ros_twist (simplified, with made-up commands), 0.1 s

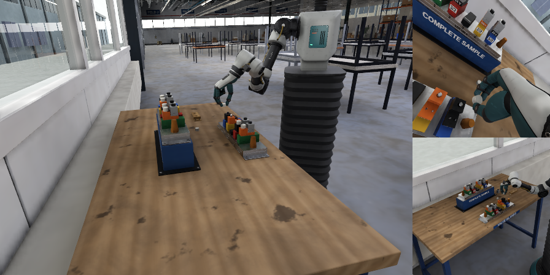R 459 -423 1021, -1 0 -100, 42 -91 0, 11, tips 16 33 124, 25 60 125, 6 58 125, -10 43 56, -22 42 50. Base. Camera 1619 -142 1327, -88 -29 -37, -29 96 -4

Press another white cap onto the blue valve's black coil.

twist: {linear: {x: 0.027, y: 0.046, z: -0.064}, angular: {x: -0.08, y: -0.06, z: 0.16}}
gripper: {position: 0.000}
thumb: {thumb_x: 0.000, thumb_y: 0.000, thumb_z: 0.000}
index: {index_x: 0.000, index_y: 0.000, index_z: 0.000}
middle: {middle_x: 0.000, middle_y: 0.000, middle_z: 0.000}
ring: {ring_x: 0.000, ring_y: 0.000, ring_z: 0.000}
little: {little_x: 0.000, little_y: 0.000, little_z: 0.000}
cmd_vel: {linear: {x: 0.000, y: 0.000}, angular: {z: 0.00}}
